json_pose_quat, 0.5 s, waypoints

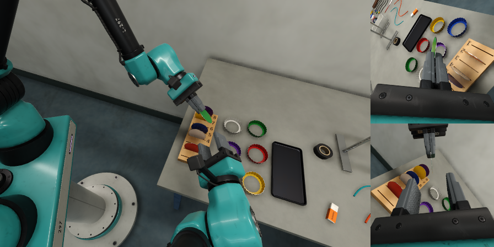R 618 -91 217, 12 97 -19, 64 7 77, 45. L 628 46 192, 49 -77 -41, -72 -9 -69, 0. Camera 480 -264 616, 18 52 -84, 97 -23 6
{"right": {"position": [0.618, -0.091, 0.217], "rotation": [0.174, -0.300, -0.710, -0.614], "gripper": 0.045}, "left": {"position": [0.628, 0.046, 0.192], "rotation": [0.039, 0.502, -0.675, 0.540], "gripper": 0.000}}

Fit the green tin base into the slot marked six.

{"right": {"position": [0.615, -0.117, 0.226], "rotation": [0.174, -0.299, -0.710, -0.614]}, "left": {"position": [0.642, 0.064, 0.181], "rotation": [-0.047, 0.628, -0.623, 0.464]}}
